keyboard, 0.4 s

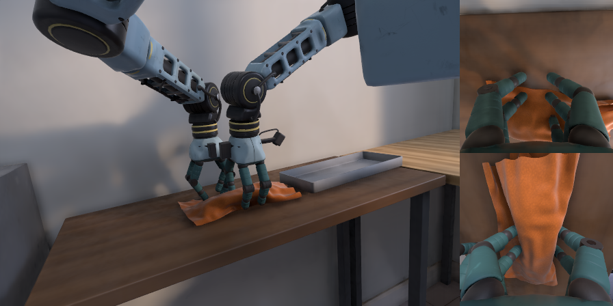R 15 192 536, -6 99 15, 37 16 -92, 49, tips 19 -32 131, 19 32 131, -19 32 131, -19 -33 131. L -66 200 604, -1 100 3, 93 0 37, 30, tips 19 23 131, 19 -23 131, -19 -23 131, -19 23 131. Base. Camera 216, -2 18 98, 99 11 0

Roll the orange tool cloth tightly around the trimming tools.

R> d2 r1 s4 x1 L> d3 r8 w5 z28 thumb 0 15 0 index 0 -15 0 middle 0 -15 0 ring 0 19 0
